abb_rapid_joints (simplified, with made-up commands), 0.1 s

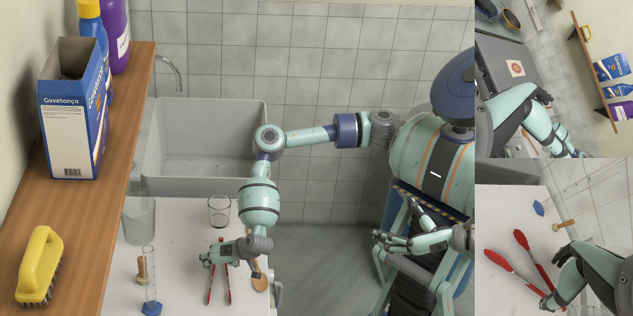R joints 87 42 -115 86 -127 93 -90, 559 -399 62, -37 -35 -86, 69 -73 0, 71, tips 15 4 125, 23 90 125, 6 90 125, -10 40 66. L joints 63 49 -29 122 95 -57 110, 472 74 515, -16 -99 0, -90 15 42, 96, tips 15 12 123, 21 -106 124, 4 -106 125, -13 -107 122. Torso joints 477. Camera 1533 575 1508, -58 -55 -60, -71 71 3
T_ROB_R: MoveAbsJ [87.1,42.0,-115.4,86.1,-127.3,92.7,-90.4], v10, fine, tool0;
T_ROB_R: g_MoveTo 70.8;
T_ROB_R: Set_thumb [15.1,3.9,124.6];
T_ROB_R: Set_index [23.5,89.7,125.5];
T_ROB_R: Set_middle [6.0,89.7,125.1];
T_ROB_R: Set_ring [-9.9,40.3,66.2];
T_ROB_L: MoveAbsJ [63.0,49.0,-28.9,122.1,94.8,-56.8,110.3], v10, fine, tool0;
T_ROB_L: g_MoveTo 96.0;
T_ROB_L: Set_thumb [15.0,12.0,123.1];
T_ROB_L: Set_index [21.1,-105.6,124.2];
T_ROB_L: Set_middle [4.0,-106.2,125.3];
T_ROB_L: Set_ring [-12.6,-106.9,121.5];
Set_torso [477.0];

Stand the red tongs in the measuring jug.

T_ROB_R: MoveAbsJ [86.9,42.0,-115.5,86.0,-127.5,92.5,-90.5], v10, fine, tool0;
T_ROB_R: g_MoveTo 71.1;
T_ROB_R: Set_thumb [14.8,3.4,124.6];
T_ROB_R: Set_index [23.5,89.5,125.5];
T_ROB_R: Set_middle [6.0,89.6,125.2];
T_ROB_R: Set_ring [-9.9,40.3,66.8];
